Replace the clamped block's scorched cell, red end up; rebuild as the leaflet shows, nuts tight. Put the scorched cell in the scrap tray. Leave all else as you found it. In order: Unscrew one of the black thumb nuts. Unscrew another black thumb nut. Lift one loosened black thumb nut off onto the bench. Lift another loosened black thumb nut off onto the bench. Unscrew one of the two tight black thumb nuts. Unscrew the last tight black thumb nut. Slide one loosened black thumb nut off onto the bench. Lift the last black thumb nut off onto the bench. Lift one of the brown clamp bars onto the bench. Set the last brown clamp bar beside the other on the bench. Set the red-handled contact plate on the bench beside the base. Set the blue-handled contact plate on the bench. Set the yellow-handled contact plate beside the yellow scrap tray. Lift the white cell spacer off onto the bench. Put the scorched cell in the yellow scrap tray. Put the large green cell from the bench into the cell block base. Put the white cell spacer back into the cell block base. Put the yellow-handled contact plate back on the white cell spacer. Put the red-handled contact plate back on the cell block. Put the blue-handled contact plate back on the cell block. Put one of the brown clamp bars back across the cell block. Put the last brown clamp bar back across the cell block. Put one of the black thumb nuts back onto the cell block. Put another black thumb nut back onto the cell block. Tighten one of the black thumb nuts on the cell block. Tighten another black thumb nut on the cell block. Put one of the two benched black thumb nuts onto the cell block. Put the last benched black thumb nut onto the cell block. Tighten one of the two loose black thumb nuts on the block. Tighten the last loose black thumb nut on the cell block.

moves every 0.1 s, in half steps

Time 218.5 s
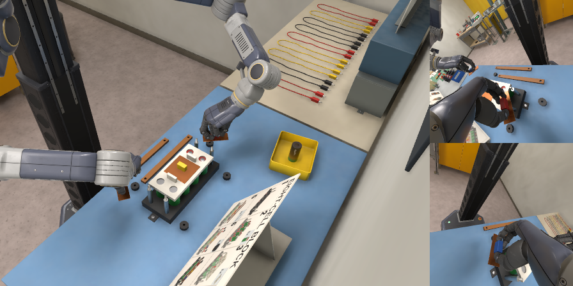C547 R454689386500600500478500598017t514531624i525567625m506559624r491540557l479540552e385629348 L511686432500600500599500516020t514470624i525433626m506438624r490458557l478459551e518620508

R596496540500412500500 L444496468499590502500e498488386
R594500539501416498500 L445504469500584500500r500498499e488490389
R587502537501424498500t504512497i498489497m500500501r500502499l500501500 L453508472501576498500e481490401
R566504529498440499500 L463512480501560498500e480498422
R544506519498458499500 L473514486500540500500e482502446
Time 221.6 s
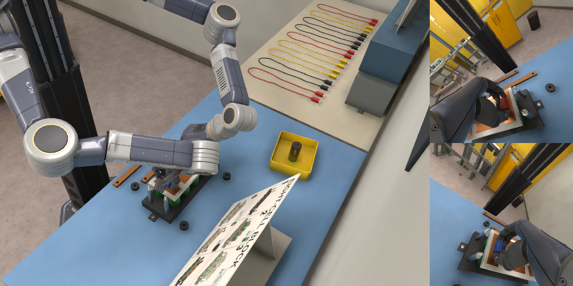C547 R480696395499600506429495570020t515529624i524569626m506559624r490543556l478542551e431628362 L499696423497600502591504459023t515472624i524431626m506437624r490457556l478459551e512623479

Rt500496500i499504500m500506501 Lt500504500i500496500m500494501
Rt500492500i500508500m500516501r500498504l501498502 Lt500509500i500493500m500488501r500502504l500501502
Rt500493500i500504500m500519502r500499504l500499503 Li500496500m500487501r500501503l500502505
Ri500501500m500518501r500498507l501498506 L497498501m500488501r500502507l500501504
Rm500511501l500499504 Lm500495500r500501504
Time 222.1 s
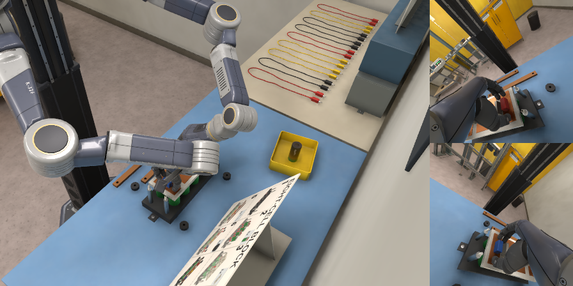C547 R480696395499600506429495570041t515520624i523576626m506578625r490541560l478540554e431628362 L499696423497600502591504459042t515480624i524425626m506423625r490458560l478460555e512623478

Rm500501500r500500504 Li499501499m500502500r500500504l501500502
R497500501m500495500r500500502l500500502 Lm500504500r500500502
Rm500493500r500500502l501499502 Lr500500502l500500502
R497494501r500500502l501500502 L499494502r500500502l500500502
R497486501 L499486502r500500502
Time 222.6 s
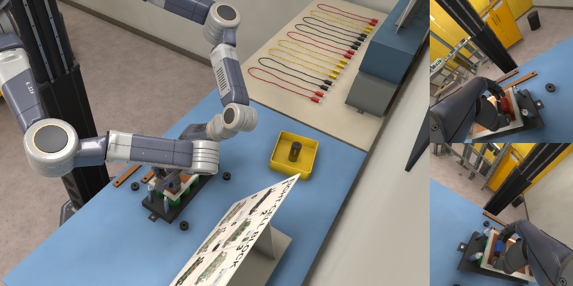C547 R480696395499600506429495570040t515519624i523575626m506575625r490540565l479539559e431628362 L499696423497600502591504459041t515481624i523426625m506425625r490459565l478460558e512623478

R497480501r500500501l500500501 L497480503r500501501e504486500
R497476503 L496478505r500501501l501501501
R493474508500498500500 L496476516498502499500
R483474517498496499500 L491476531498504499500
R468480533496492499500e490492488 L485480556499508497500
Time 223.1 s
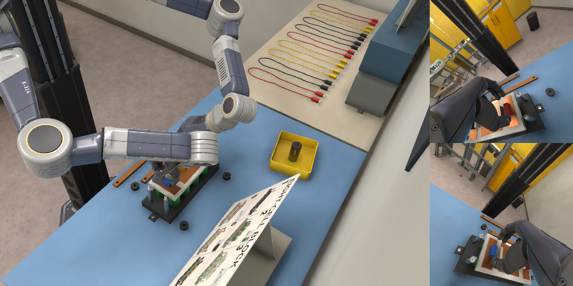C547 R479690397499600506428495569040t515519624i523575626m506575625r490540566l479539559e429626360 L498690426497600502591503458041t515481624i523426625m506425625r490460566l479461560e515620483

R451488550496488499500e487498489 L479488580499510497500e519492569
R440502563496484500500e487510495 L472498596498512499500e516496583
R436518568494482500500e490520503 L472510605498514499500e508502586
R445548556496486500500e494528511 L475538595501512498500e499516572
R459572540498490499500 L478566577501510498500e491528552
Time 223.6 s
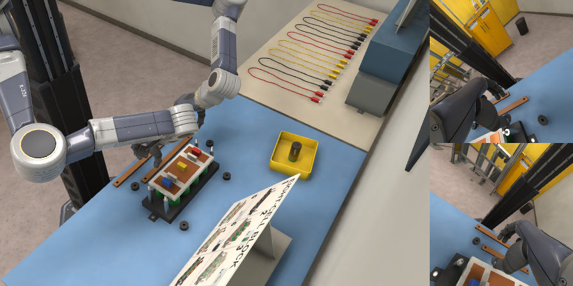C547 R464694412500600501419499559040t515519624i523575626m506575625r490540566l479539559e426629359 L492692451500600500585500448041t515481624i523426625m506425625r490460566l479461560e518620505

R475580522498494499500 L486582550500508500500e488536527
R488574510500496500500 L492582527e487536506
R494558504 L495566513
R496540500 L496546505
R497522501 L497526501
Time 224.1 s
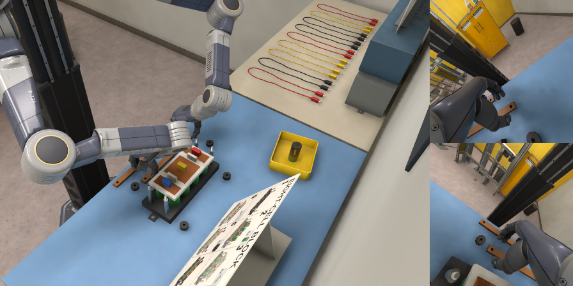C547 R461712415499600500417499556040t515519624i523575626m506575625r490540566l479539559e426637364 L490712459500600500583500445041t515481624i523426625m506425625r490460566l479461560e515629509

R497508501 L497510501
hold
R498500499
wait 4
R497498501
hold
hold
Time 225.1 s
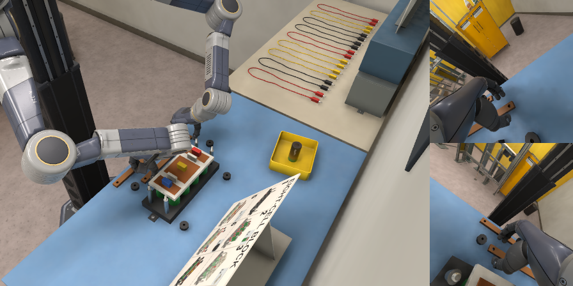C547 R461713415500600500417500556040t515519624i523575626m506575625r490540566l479539559e426638364 L490713459500600500583500445041t515481624i523426625m506425625r490460566l479461560e515629508

R497510501t500504500i501495500m500496500 L496510499500502500500t500496500i500503500m500504500
R495520502498500499500t500503500i500497500m500498500 L496520500t500495500i500504500m500505500
R495524502t500510499i500494499m500495499r500500498l500501498 L497522501
R497522501t500501500i500497500m500499500r500499500l501500500 L499520502t501495499m500502499r500500499
R497516501t500508498i500494499m500495499r500500499l500500499 L497514501t500499500m500501500r500500499
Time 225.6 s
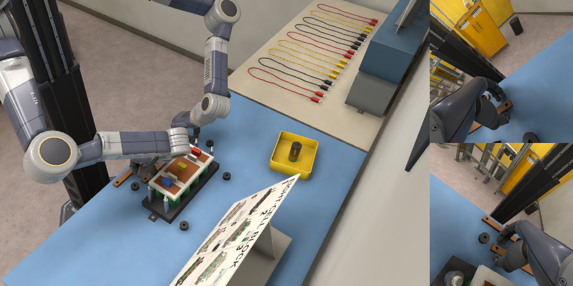C547 R460718415500600500417500556028t515526624i524569625m506570625r490540565l479539558e426640366 L489718459500600500583500444032t515476624i523430625m506430625r490460566l479461560e513632507

R497508501t500498500i500501500m500500501r500500501l500500501 L498508499t501493499i500502500m500504499l500500499
Lt501487497i500506499m500507498r500500497l500500498
Lt502481495i499510498m500509497l501500497
Rt500496501i500503501 Lt501489497i499508499m500504499r500500497
Lt499512502i501496501m500494502r500500502l500500502
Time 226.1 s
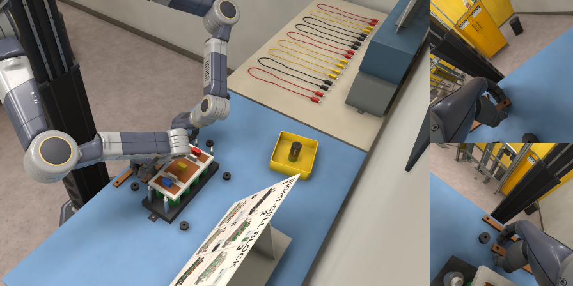C547 R460718415500600500417500556027t515526624i523568625m506569625r490540566l478539559e426640366 L489719459500600500583500444015t516465622i523435624m506436623r490460563l479461557e513633507

Rt499501501i500498501m500497501 Lt499507502i501497501m500497501
R500504500t500503500i500496500m500496500 L502502501t500496500i500501500m500502500r500499501l500499501
R501502498t500504500i500495500m500495500 L503502503t501484496i499506499m500508498r500500497l501499498
Rt500505500i500493500m500494500 L503502503t502481494i499508498m500509497
Rm500495500 L504502501i499509498m500509497r500500497l501500497
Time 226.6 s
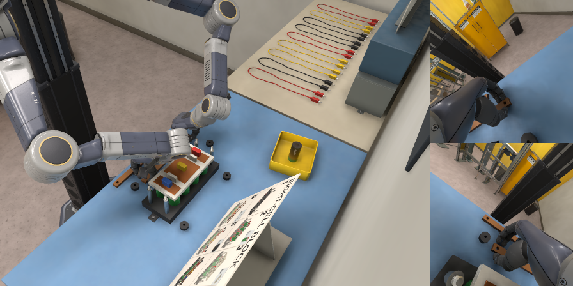C547 R460718415500600500417500556021t515528624i524565626m506564625r490540566l478539559e426640366 L490719459500600500583500444014t516464622i523435624m506436624r490460563l479460557e513632507

Rt500504500i500494500m500495500 Lt501486495r500500497
Rt500504500i500492499m500494500 Ll500500498
Rt500499500i500492499m500499500 Lm499509497r500500497l500500498
Rt500502499i500497499m500498499 Lt501485495i499509498l500500498
Rt501511497i499496498m500495498r500500499l500500499
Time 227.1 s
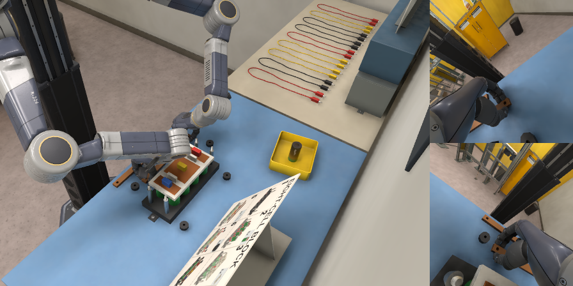C547 R460718415500600500417500556015t515529625i524559626m506560626r490540566l478539559e426640366 L490719459499600500583501444013t516465623i523436625m506437624r491460559l479460554e513632507

R499502497t502520494i498493497m499492496r500500497l501500497 Lm500509497r499499498l500499498
R498498499t502524492i498489496m499490495 L500498500
R498492499r500500497 L500492500
R498476499i498489496r500500497l501500498 L500476500r500499499l500499499
R498456499l500500498e499478485 L500456500e511474504
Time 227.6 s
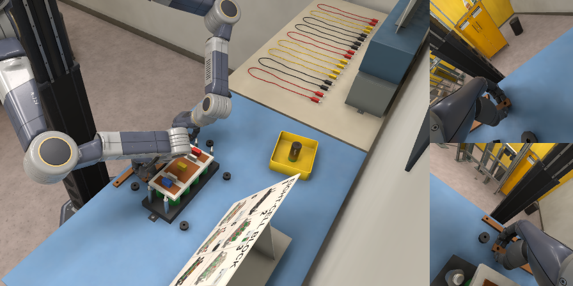C547 R461716415500600499417500556013t515531624i524559625m506559625r490540562l479539556e426639365 L490716459500600500583500444013t515465623i523437625m506437625r490459557l479459552e514631508

R500436496r500500497l500500498e501468479 L501436498e516462504
R504422491r500500497l500500498e500464477 L503420493t502484494r500498499
R509416482e500462477 L509416482
R514418473500500500500r500501497l500501498e501462479 L514418473
R524428458e504462482 L522430457
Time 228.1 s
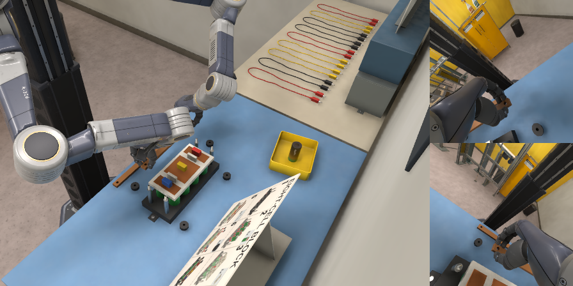C547 R463695411501600499417501556012t515531624i524559625m506559625r490540558l479540553e426630359 L493696455500600500583500444013t515465623i523437625m506437625r490457556l478459551e518620508

R532444444e507464488 L532444444
R538466433t503522492r499501499l500501499e511470493 L538466433
R543486426e516478502 L542486428
R545500425e521484508 L544500427
R541508430r500502499l500501499e526486512 L541506430
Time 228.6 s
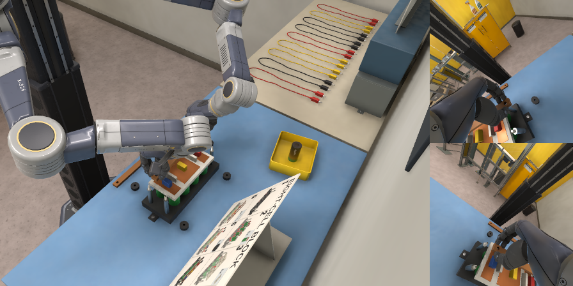C547 R474687392500600500417500556012t515531624i524559625m506559625r490542556l478541551e429622358 L504688436499600500583501444013t516465623i523437625m506437625r490457556l478459551e518616490

R531514445e525490514 L531514445
R520516463e520498514 L521518465499500497500
R510512485 L510514485
R501506496 L501506498
R497502501
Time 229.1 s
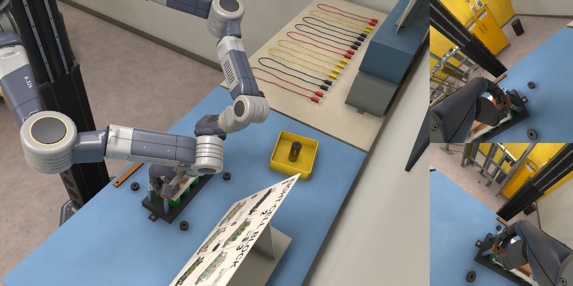C547 R480691383500600500417500556012t515532624i524559625m506559625r490543556l478542550e432621360 L509691427500600500583500444013t516465623i523437625m506437625r490457556l478459551e514617479

hold
L499500502
hold
hold
R497506503 L499506502
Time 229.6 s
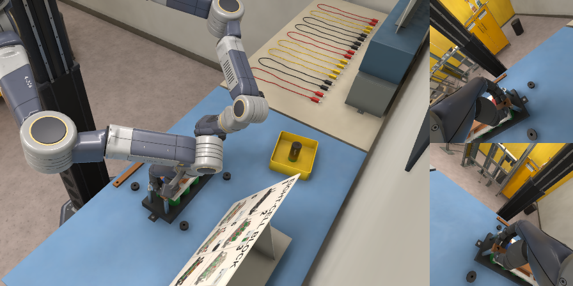C547 R480691383500600500417500556012t515532624i524559625m506559625r490543556l478542550e432621360 L509691427500600500583500444013t516465623i523437625m506437625r490457556l478459551e514618479

R496512505 L502512501
R497516503 L500516500
R497516501 L499516502
R497516501 L497516501
R497514501 L497516501
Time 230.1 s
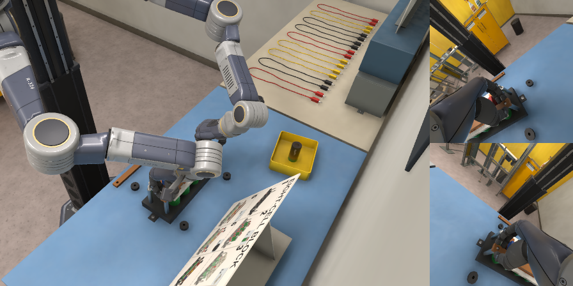C547 R480696384500600500417500556012t515531624i524559625m506559625r490543556l478542550e433624361 L509696427500600500583500444013t516465623i523437625m507437625r490457556l478459551e513620478

R497510501 L499510502
L499504502
hold
R499502502
hold
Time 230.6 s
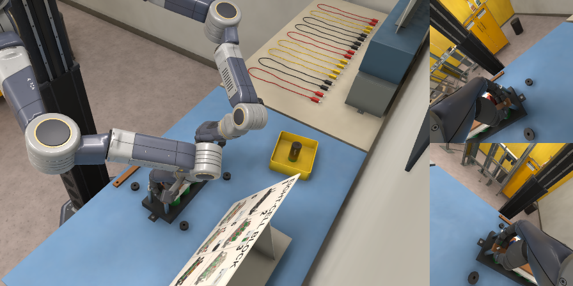C547 R480697384500600500417500556012t515531624i524559625m506559625r490543556l478542550e433624362 L509697427500600500583500444013t515465623i523437625m506437625r490457556l478459551e513621477

hold
Rt502517495i498491497m500493497 Lt501488496i500506498m499507497
Rt501506499i499497499m500497499 Lt500496499i500502499m500503499
Rt500499500i500501500m500501500 Lt500501500i500499500m500499500
Rt500498500i500502500m500502500 Lt500502500i499498500m500498500
Rt500497500i500503500m500503500 Lt500503500i500496500m500496500
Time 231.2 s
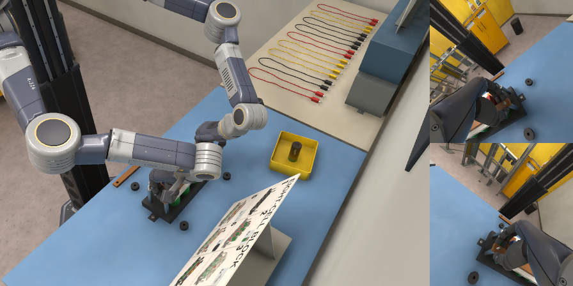C547 R480697384500600500417500556016t515529625i524560626m506561625r490543556l478542550e433625362 L509697427500600500583500444017t515467623i523435625m506436625r490457556l478459551e513621477

Rt500496500i500504500m500504500 Lt500504500i500496500m500496500
Rt500494500i500509500m500508500r500498504l500498504 Lt500506500i500496500m500496500r500502504l500500503
Rt500496500m500507500l500499503 Lt500506501l500501503
Rt500498500r500498507l501498506 Lt500505501i501499501r500502507l501502506
Rr500500504l501499502 Lm500499501
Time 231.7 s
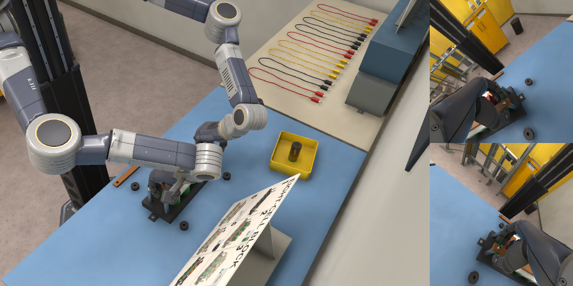C547 R480697384500600500417500556031t515524625i524570626m506569625r490541560l478540554e433625362 L510698427500600500583500444029t515474624i523431625m506431625r490459560l478460555e513621477

R497498501r500500504l500500502 Lr500500504l500500503
Rr500500502l500500502 Lt500501500r500500502l500500502
R497496501r500500502 L497498501r500500502l500500502
R497488501r500500502 L497488501r500500502
R497478503l500500502 L497478503
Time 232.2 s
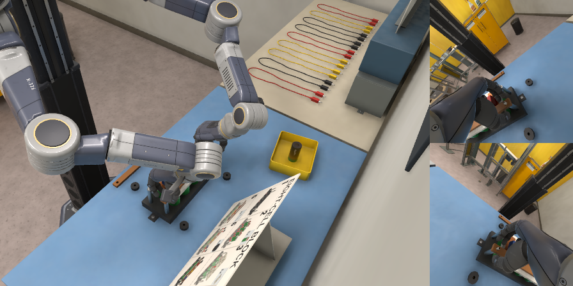C547 R480696384500600500417500556031t515523625i524570626m506569625r490541565l478540558e433624361 L510696427500600500583500444031t515476624i524431626m506430626r490459565l479461559e513620478

R490470509r500499501 L491470507
R477466515l501500501 L482468515
R454478532l501499501e469496475 L459478530e513490535
R431492549e453506472 L436492545e514498548
R411498561502500501500e443518475 L420498553e511506555
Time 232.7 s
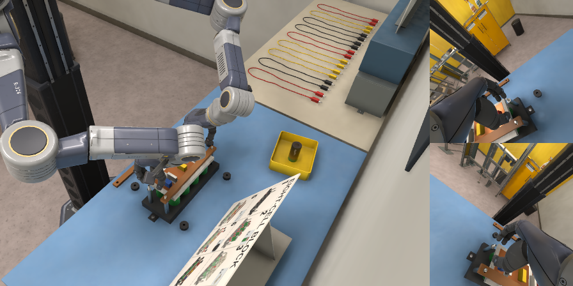C547 R468690392501600499417501556031t515523625i524570626m506569625r490540566l479539560e425623356 L499691434501600500583499444031t515476624i524431626m506430626r490459566l479461559e516618487

R405500565e442522478 L412500559e509512557
R405500567e446522484 L410506563e504516553
R405504565e450524490 L411514561e500520547
R420526555e460528498 L420534555e494528534
R439552543 L431556549e489538524
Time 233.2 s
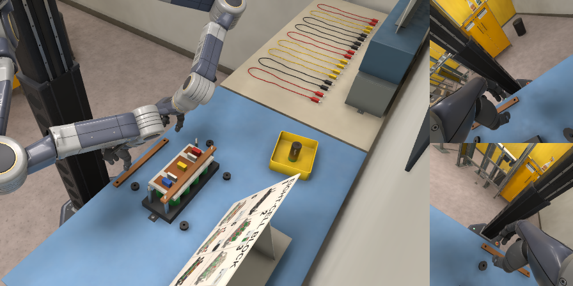C547 R444694408501600500417501556031t515523625i524570626m506569625r490540566l479539560e410630352 L476697450501600500583499444031t515476624i524431626m506430626r490459566l479461559e517623500

R465574525 L451570533e485540511
R488584510 L471574519e484538503
R497572501 L485562511e486532497
R497550501 L493544506e491522496
R497526501 L497524501
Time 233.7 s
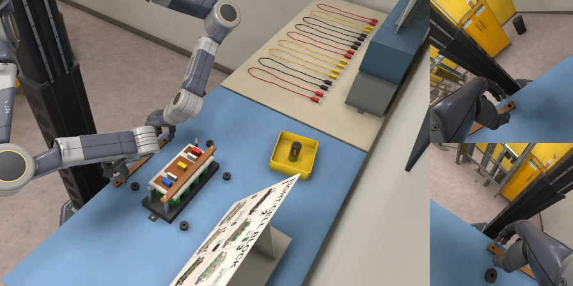C547 R441712410500600500417500556031t515523625i524570626m506569625r490540566l479539560e408638356 L470713454500600500583500444031t515476624i524431626m506430626r490459566l479461559e514632501

R497510501 L497510501
hold
hold
hold
R497510503500502500500 L499508502
R492520504 L497518503500502500500
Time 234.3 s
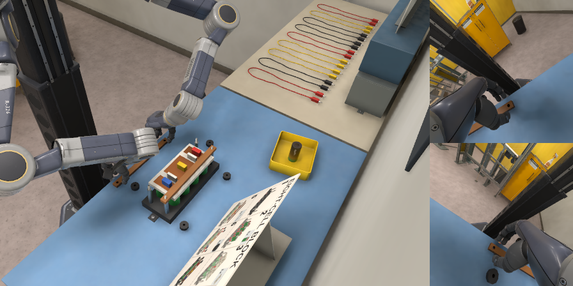C547 R441714411500600500418500557031t515523625i524570626m506569625r490540566l479539560e408639356 L470714454500600500583500444031t515476624i524431626m506430626r490459566l479461559e513633501

R492522504 L495522502
R497522503 L497522501
R499516502 L499514502
R500508500 L499506502
Li500499500
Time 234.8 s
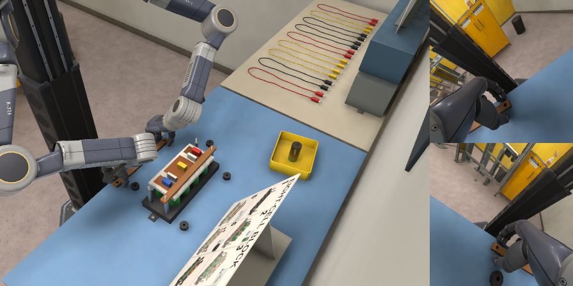C547 R440718411500600500418500557031t515524624i524570626m506569625r490540566l479539560e407641357 L470718454500600500582500443030t515476624i524431626m506431625r490459566l479461559e512635500

L500504500
Lm500499500
Rt500501500 Li500498500
Rt500504500i500495500m500496500 Lt500497500i500504500m500504500
R498504499t500505500m500495500 Lt500496500i500505500m500505500
R496502499i500494500m500495500 L501502498m500505500
Rt500506500i500494500m500495500 L503500499t500496500i500506500m500505500
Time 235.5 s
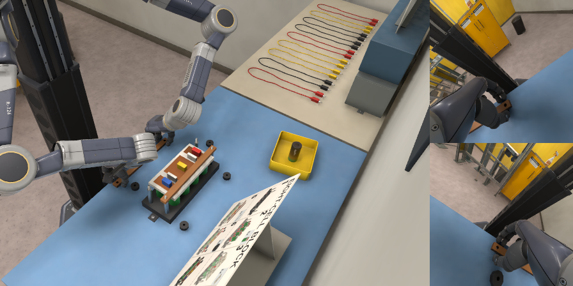C547 R440718411500600500418500557025t515525625i524566626m506565625r490540566l479539560e407641357 L470718454500600500582500443024t515473624i524433626m506435625r490459566l479461559e512635500

Rt500506500i500494500m500495500 L503500499t500496500i500506500m500505500
Rt500506500i500494500m500495500 Li500506500m500505500
R495502502t500507500i500494500m500495500 Lt500496500i499507499m500505500
Rt501508499i500494500m500495500 Lt500501500i499507500m500501500
Rt501505499i499497500m500499500 Lt500496499i499503499m500502499
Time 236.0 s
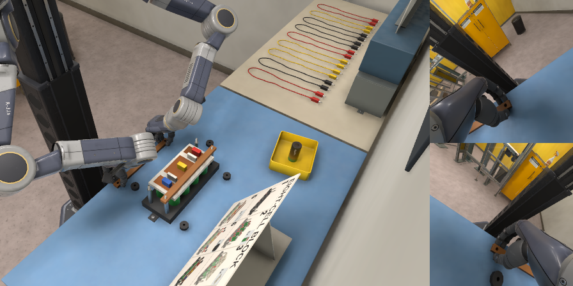C547 R440718411501600500418501557015t514528626i525558626m506558626r490540566l479539560e407641357 L470718454500600500582500443016t515471625i524441626m506440626r490459566l479461559e512635500

Rt501513496i498495498m500497498r500500499l500500499 Lt501487496i499505497m500505497r500500498l500500498
R497502501t502521493i498492496m500494496r500500497l500500497 L500500500t502479493i498508496m499509496r500500497
R497498501t503526491i498489495m499490495l501500497 L497496501t502478492i498510496m499510495l501500497
R497490501r500500497 L497488501t502479493r500500497
R500472500t502523492r500500497l501501497 L499472502r500500497l501499498
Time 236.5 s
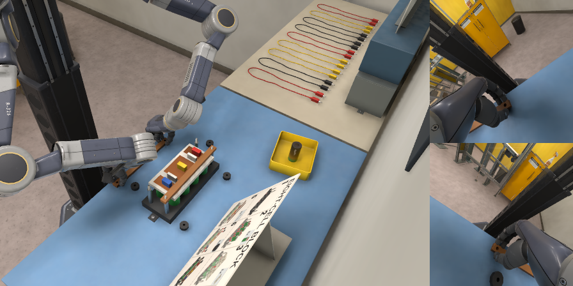C547 R440718411500600500418500557012t515531625i524558626m506558625r490540563l479539557e407641357 L470718454500600500582500443013t515468624i523441625m506441625r490459563l479460557e512635500

R502454501 L500454500l500500498e513474505
R505432498r500500497l500500498 L505432498r500500497l500500498e518464504
R511414493r500500497l500500498 L511414493e519458507
R523410485 L522410487r500499497l500499498e517456500
R536416477 L534418478e515458495
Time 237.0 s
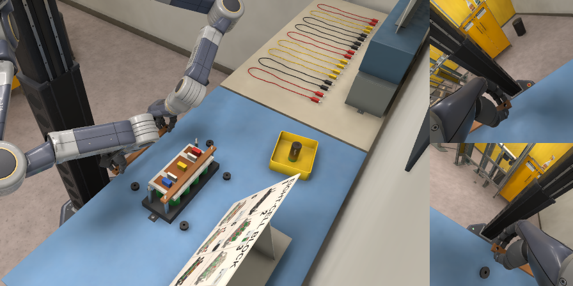C547 R443698409501600500418500557012t514531625i524558626m505558625r490540559l479540553e408633353 L473698452500600500582500443013t515468624i523441625m506441625r491459559l479460554e516625502

R553438466r500501498l500501498 L551438466e511466483
R568460455 L568460455500498500500r499499498l500499498e507474470
R577482448 L576484450e502482460
R577498448r499501499l500501499 L574498451e497490456
R561506457498498499500 L560506460500500500500e495496462
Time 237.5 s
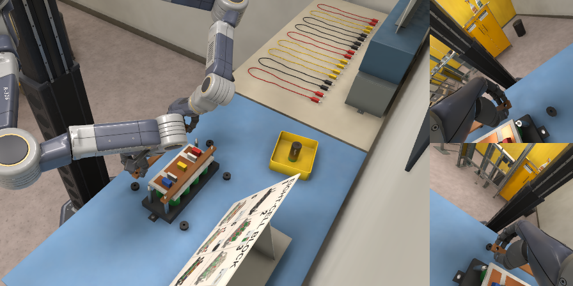C547 R462689396500600501418499557012t514531625i524558626m505558625r490541557l478541551e419625353 L491689440500600500583500444013t515468624i523441625m506441625r490458556l478458551e518619494

R543510471 L542510473e495500468
R523508485r500502499 L522508487e496500482
R506504496 L505504498
L499502502
hold
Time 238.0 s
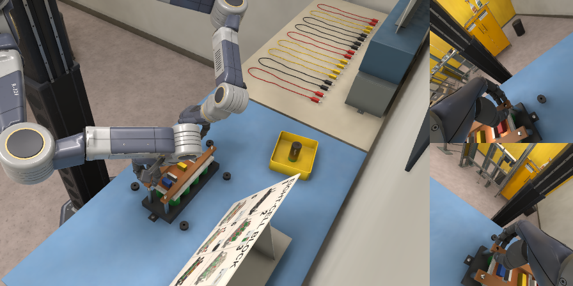C547 R468690392500600500417500556012t514531625i524558626m505558625r490543556l478541551e423624355 L497691436500600500583500444013t515468624i523441625m506441625r490458556l478458551e517619490

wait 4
R497500501 L499500504
hold
hold
hold
R496506500 L497506503
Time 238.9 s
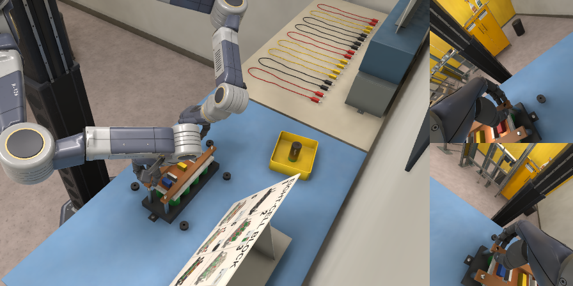C547 R468691392500600500417500556012t514531625i524558626m505558625r490543556l478541551e423625355 L497691436500600500583500444013t514468624i523441625m506441625r490458556l478458551e517619490

R494512500 L496512505
R496516500 L496516505
R496516500 L499516504
R497516501 L499516502
R498514499 L499514502
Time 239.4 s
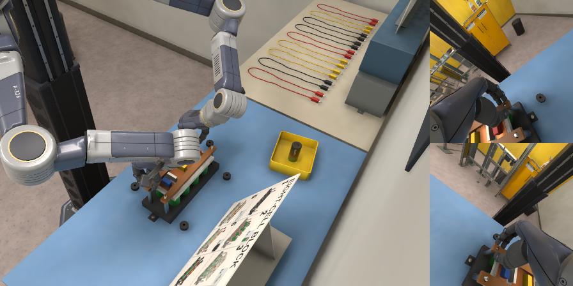C547 R468695392500600500417500556012t514531625i524558626m505558625r490543556l478541551e423627356 L497696436500600500583500444013t514468624i523441625m506441625r490458556l478458551e516621490

R498510499 L499510502
R498506499
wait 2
Rt504523492i497488495
hold
Rt503517495i498491497m500492497 L501500503t502485495i499507498m500507497r500499500
Rt501506499i500497499m500497499 Lt501495499i500503499m500502499
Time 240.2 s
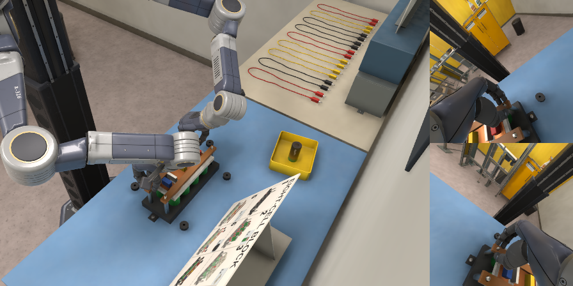C547 R468697392500600500417500556013t513530625i523558626m505558625r490543556l478541551e423628356 L497697436500600500583500444013t514469624i523440625m506441625r490458556l478458551e516622489

Rt500499500i501501500m500501500 Lt500501500i500499500m500499500r500501500
Rt500498500i501502500m500502500 L499498504t500502500i500498500m500498500r500501500
Rt500497500i500503500m500504500 Lt500503500i500497500m500497500
Rt500497500i500504500m500504500 Lt500504500i500496500m500496500
Rt501494500i500510500m500509500r500498504l500500503 Lt501506500i500492500m500492500r500501502l500501504
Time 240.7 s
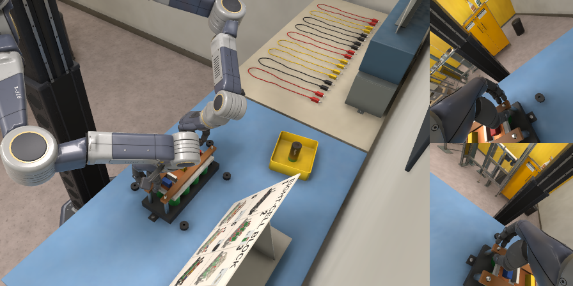C547 R468697392500600500417500556022t513526625i524562626m505563625r490543556l478541551e423628356 L497697436500600500583500444022t514473624i524436625m506436625r490459556l478458551e516622490

Rt502496500r500499504l500499503 Lt501504500r500501506l500501503
Rt502498500m501505500r500498507l501498506 Lr500501505l501502506
Rl500499503 Ll500501503
Rr500500504 Lr500500502l500500503
Rr500500502l500500502 Lr500500502l500500502
Rr500500502 Lr500500502
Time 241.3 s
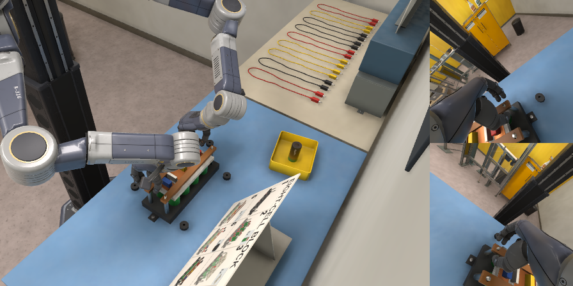C547 R468697392500600500417500556032t515523625i524570626m506570625r490541564l478540557e423628356 L497697436500600500583500444031t515477624i524430625m506430625r490460563l478460558e516622490

Lr500500502
R497498501r500500502l501500501 Lr500500502l501500501
R497488501l501500501 L499488502r500500502
R499478502500502500500e504486495 L500476500500498500500
R508472496500516500500e498484493 L505468498500486500500e507484505
R518472487500536500500l500500501e490492492 L514468492500470500500e508486514
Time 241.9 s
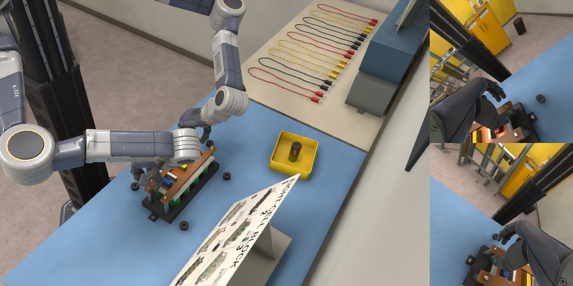C547 R468693391500600500420500560032t515523625i524570626m506570625r490541566l479540559e422625355 L498693436500600500585500448031t515477624i524430625m506430625r490460566l479461559e517620491

R533478476500562500500e480502490 L531480480500442500500e504498523
R544488467500584500500e470510489 L545494470500416500500e502510535
R552496464500598500500e462514488 L555500467500400500500e500516545
R555504461500606500500e455520490 L560502465500392500500e497518552
R556518459501608498500e453526493 L560514465498390499500e495522554
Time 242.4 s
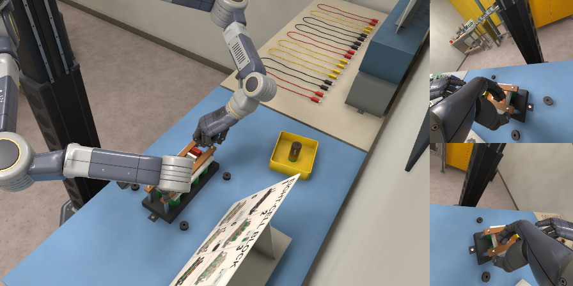C547 R481690382499600500488500599032t515523625i524570626m506570625r490541566l479540560e413628352 L511690428500600501597500524031t515477624i524430625m506430625r490460566l479460559e517622501

R553534460499604497500e455532500 L558532466498394499500e491528548
R544562469499586497500e468540512 L547560471498412499500e485540529
R532584478499562497500e484546520 L534586478499436497500e480548508
R518580487499536497500e498538523 L519582488499462497500e482544496
R505560498498514499500 L506560496499484497500e485532488
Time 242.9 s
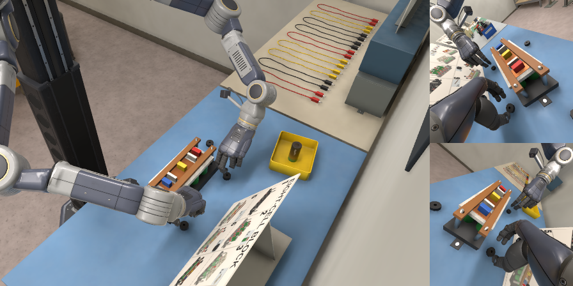C547 R492707374500600501555500584032t515523625i524570626m506570625r490541566l479540560e406638355 L523707420499600500557500582031t515477624i524430625m506430625r490460566l479460559e514632508

R499534502 L498534499e491518490
R497512503
R497502503 L497502503
hold
hold
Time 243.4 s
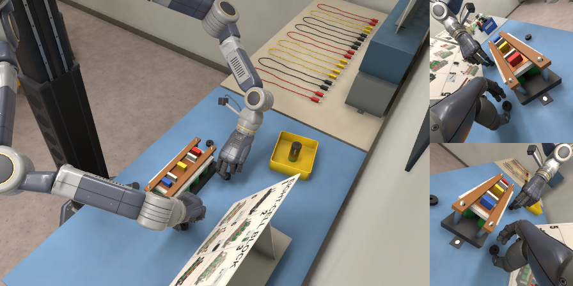C547 R492712374500600500556500583032t515523625i524570626m506570625r490541566l479540560e407640356 L523712420500600500556500583031t515477624i524430625m506430625r490460566l479461559e512634507

hold
R499500502501514498500 L499502497500490500500
R499504502501530498500 L498504495499480502500
R497504503500534500500 L495508496499478502500
R497506503500534500500 L496514499500480500500
